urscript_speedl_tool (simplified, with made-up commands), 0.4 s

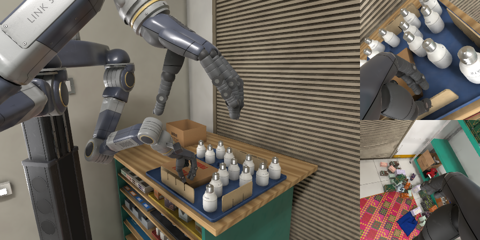R 20 75 360, 0 100 0, 98 0 -21, 96, tips 15 -12 123, 21 106 124, 4 106 125, -13 107 122, -28 104 102. L 8 415 775, 5 100 4, -80 6 -60, 13, tips 15 -33 125, 24 -60 125, 6 -61 126, -10 -40 66, -21 -39 60. Base. Camera 510, -1 25 97, 100 4 0

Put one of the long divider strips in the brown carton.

right: speedl(in_tool([0.000, 0.000, 0.000, 0.00, 0.00, 0.00]), a=5)
right: rq_move(0)
right: set_thumb([0.000, 0.000, 0.000])
right: set_index([0.000, 0.000, 0.000])
right: set_middle([0.000, 0.000, 0.000])
right: set_ring([0.000, 0.000, 0.000])
right: set_little([0.000, 0.000, 0.000])
left: speedl(in_tool([-0.001, 0.000, 0.022, 0.00, -0.01, -0.04]), a=5)
left: rq_move(222)
left: set_thumb([0.000, 0.000, 0.000])
left: set_index([0.000, 0.000, 0.000])
left: set_middle([0.000, 0.000, 0.000])
left: set_ring([0.000, 0.000, 0.000])
left: set_little([0.000, 0.000, 0.000])
set_base([0.000, 0.000, 0.000])
